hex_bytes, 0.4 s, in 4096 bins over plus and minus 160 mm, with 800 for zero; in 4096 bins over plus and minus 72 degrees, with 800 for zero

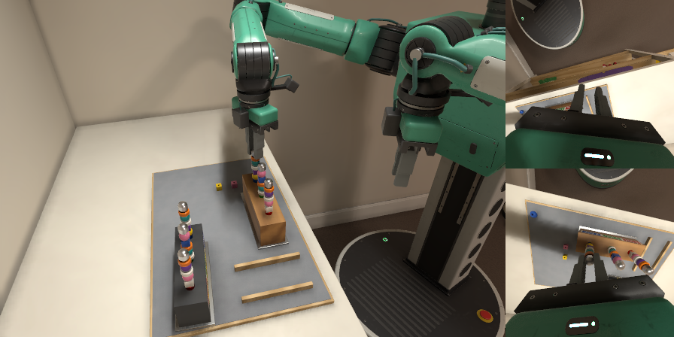R -7 424 678, 0 100 -1, 57 0 -82, 16. L 238 346 470, -1 100 0, -22 0 -98, 20. Camera 587, -2 57 82, 100 3 0

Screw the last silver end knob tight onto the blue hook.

8037FC8007F97FFCEEFFB800800800800800800D04
